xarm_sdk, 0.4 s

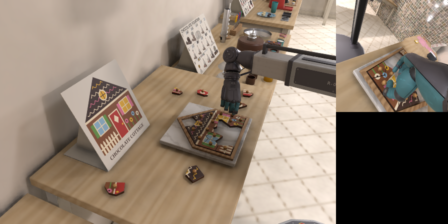R 557 123 58, 0 -1 -100, -66 75 -1, 10, tips 18 27 104, 18 69 105, 6 36 86, -8 31 76, -18 32 68. Base. Camera 29 1027 721, 59 -59 -55, -69 -72 4
arm.set_servo_cartesian([556.8, 123.0, 58.4, -179.3, -0.3, -138.7])
arm.set_gripper_position(91)
arm.move_thumb(17.8, 27.2, 104.3)
arm.move_index(17.8, 68.6, 105.1)
arm.move_middle(6.3, 35.7, 85.5)
arm.move_ring(-8.3, 31.5, 76.5)
arm.move_little(-18.0, 32.1, 67.8)
base.move(0.0, 0.0, 0.0)

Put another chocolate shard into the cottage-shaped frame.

arm.set_servo_cartesian([583.6, 51.7, 60.0, -179.9, -0.4, -173.1])
arm.set_gripper_position(87)
arm.move_thumb(17.2, 26.5, 103.8)
arm.move_index(17.7, 68.9, 105.1)
arm.move_middle(6.2, 35.9, 85.9)
arm.move_ring(-8.3, 31.8, 77.3)
arm.move_little(-18.0, 32.6, 70.3)
base.move(-0.1, 0.0, 0.0)
